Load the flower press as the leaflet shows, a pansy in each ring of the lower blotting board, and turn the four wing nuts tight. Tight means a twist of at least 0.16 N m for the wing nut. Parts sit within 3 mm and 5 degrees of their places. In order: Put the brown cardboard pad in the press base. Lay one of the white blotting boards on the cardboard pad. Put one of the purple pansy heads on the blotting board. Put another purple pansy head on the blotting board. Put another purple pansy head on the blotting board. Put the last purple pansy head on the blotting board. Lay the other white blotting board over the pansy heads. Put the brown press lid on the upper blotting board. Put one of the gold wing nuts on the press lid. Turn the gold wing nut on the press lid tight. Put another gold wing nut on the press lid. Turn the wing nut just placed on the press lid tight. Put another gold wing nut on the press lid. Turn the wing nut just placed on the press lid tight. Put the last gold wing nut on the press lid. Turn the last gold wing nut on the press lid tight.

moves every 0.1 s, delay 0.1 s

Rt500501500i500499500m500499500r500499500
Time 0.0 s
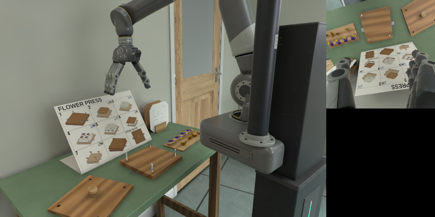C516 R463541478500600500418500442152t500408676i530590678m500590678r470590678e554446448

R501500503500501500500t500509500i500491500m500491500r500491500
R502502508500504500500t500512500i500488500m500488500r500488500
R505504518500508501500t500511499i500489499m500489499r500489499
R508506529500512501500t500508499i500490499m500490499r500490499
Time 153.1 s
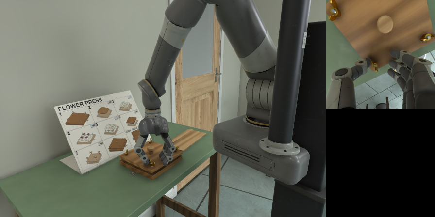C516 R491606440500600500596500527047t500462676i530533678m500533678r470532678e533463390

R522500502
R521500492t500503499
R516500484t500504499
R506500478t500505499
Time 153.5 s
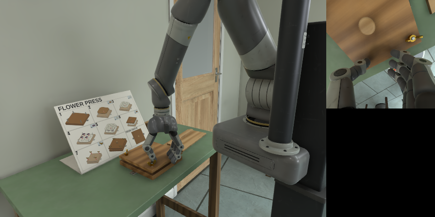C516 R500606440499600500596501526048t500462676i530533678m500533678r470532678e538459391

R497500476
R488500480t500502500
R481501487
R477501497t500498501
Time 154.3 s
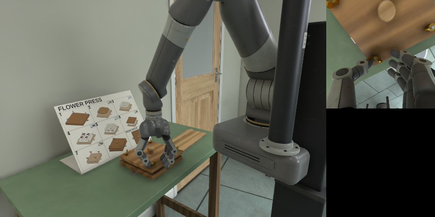C516 R490606435500600500596500527043t500466676i530533678m500533678r470532678e533463387

R510500520
R518500513
R522500504
R521500494t500503499
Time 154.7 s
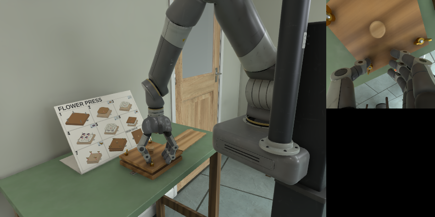C516 R495606442500600500596500527048t500461677i530533678m500533678r470532678e534461392

R517500486
R510500480t500504499
R502500477t500504499
R493500479
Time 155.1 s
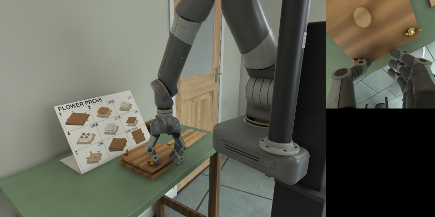C516 R501606436499600500596501526044t500465676i530533678m500533678r470532678e540459389

R486500483
R482501490
R482501497t500497500
R484500505t500497501
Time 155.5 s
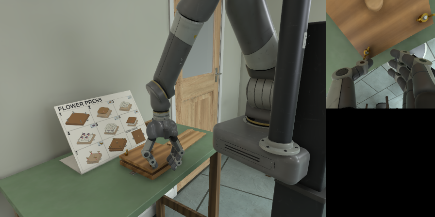C516 R495606430500600500596500527041t500468675i530533678m500533678r470532678e538461385

R487499510t500496501
R492499511t500496501e491505501
R495500511t500494501e493504501
R497500512e495502504
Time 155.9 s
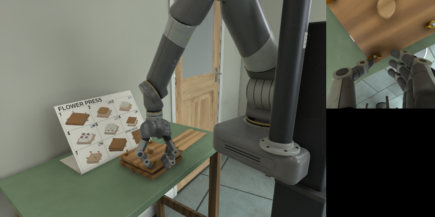C516 R492606432500600499596500528041t500468675i530533678m500533678r470532678e535463385

R497499512t500493501e496501504
R497499511t500493502e497501503
hold
Rt500493502
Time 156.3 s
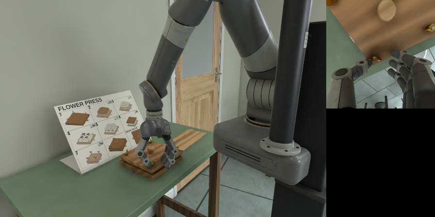C516 R492606433500600499596500529043t500466675i530533678m500533678r470532678e535463386

R496500510
hold
hold
R497499504t500485500i500508500m500508500r500509500
R498497500t500474499i500516500m500517500r500517500
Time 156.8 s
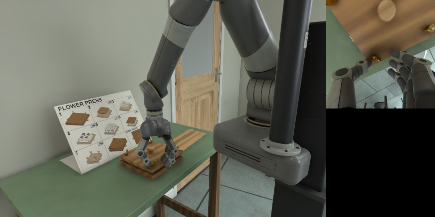C516 R492606433500600499596500530044t500465676i530533678m500533678r470533678e535462386

R499491496t500469499i500516500m500517500r500517500
R500483494t500474498
R502471495t500496500e527480510
R501460499t500507500i500502500e537471526
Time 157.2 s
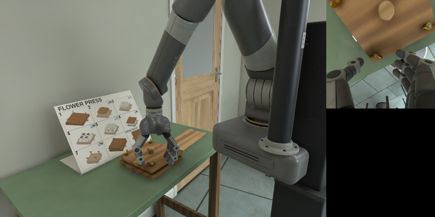C516 R492601431500600500596500527089t500437675i530549678m500550678r470549678e543457387

R499454505t500511501e541471535
R498452508e541475540
R498455508e538480541
R499460509e532485537
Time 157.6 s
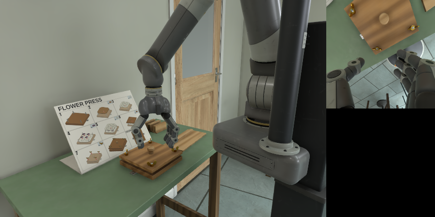C516 R491580433499600500596501527081t500446676i530550678m500550678r470550678e562446404

R499471507e521492527
R499483504e512496515
R499492501e505499506
Re500500501
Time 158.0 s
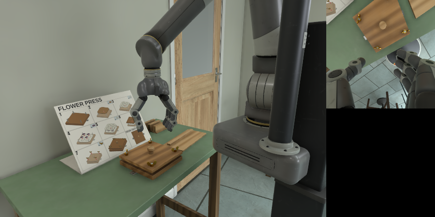C516 R491569436499600500596501527080t500447676i530550678m500550678r470550678e569443413

hold
hold
hold
hold
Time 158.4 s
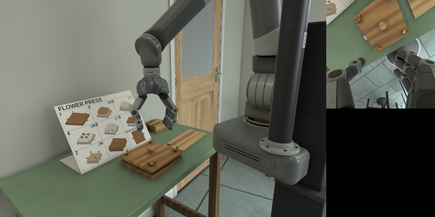C516 R491569436500600500596500527080t500447676i530550678m500550678r470550678e568443412

hold
hold
hold
hold
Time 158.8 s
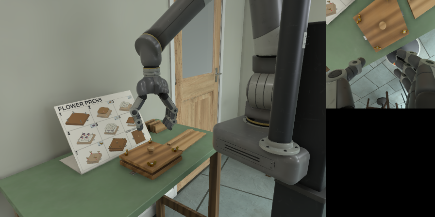C516 R491569436500600500596500527080t500447676i530550678m500550678r470550678e568443412

hold
hold
hold
hold
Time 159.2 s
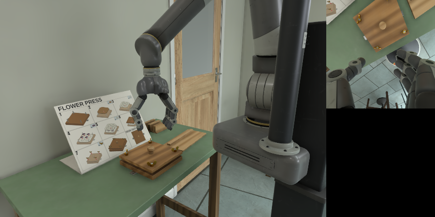C516 R491569436500600500596500527080t500447676i530550678m500550678r470550678e568443412

done
